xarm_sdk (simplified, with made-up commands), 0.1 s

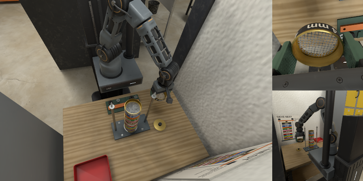R 371 214 208, 0 1 -100, 0 -100 -1, 81. Base. Camera 689 -90 807, -52 25 -82, 33 94 8
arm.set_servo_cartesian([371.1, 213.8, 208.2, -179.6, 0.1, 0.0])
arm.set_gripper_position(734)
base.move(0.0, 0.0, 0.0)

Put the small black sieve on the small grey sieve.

arm.set_servo_cartesian([369.5, 174.2, 249.2, -179.9, -0.1, 0.0])
arm.set_gripper_position(648)
